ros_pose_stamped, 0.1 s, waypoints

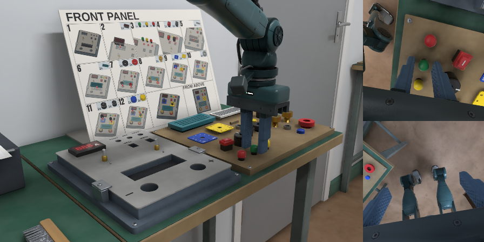R 412 -63 270, 0 0 -100, 0 -100 0, 110. L 266 349 21, 0 0 -100, 83 56 0, 28. Base. Camera -338 581 269, 94 -14 -30, -15 -99 -1
right_pose: {position: {x: 0.4118, y: -0.0626, z: 0.2700}, orientation: {x: -1.000, y: 0.000, z: 0.000, w: 0.000}}
right_gripper: {position: 0.1100}
left_pose: {position: {x: 0.2660, y: 0.3489, z: 0.0209}, orientation: {x: -0.471, y: -0.882, z: 0.000, w: 0.001}}
left_gripper: {position: 0.0278}
base: {forward: 0.0000, left: 0.0000, turn_left: 0.000}

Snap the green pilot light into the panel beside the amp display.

left_pose: {position: {x: 0.2659, y: 0.3485, z: 0.0198}, orientation: {x: -0.468, y: -0.884, z: -0.001, w: -0.001}}
left_gripper: {position: 0.0000}
base: {forward: 0.0006, left: 0.0001, turn_left: -0.001}
